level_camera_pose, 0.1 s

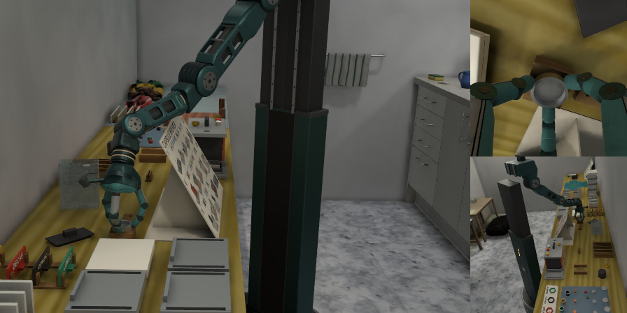R -268 571 1364, 0 100 0, 14 0 99, 42, tips 0 -29 152, 27 15 152, -25 14 152. Base. Camera 620, 1 27 96, 100 -3 0
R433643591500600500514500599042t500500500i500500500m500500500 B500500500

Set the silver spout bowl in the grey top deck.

R433642591500600500514500599027t500512496i484491493m517490493
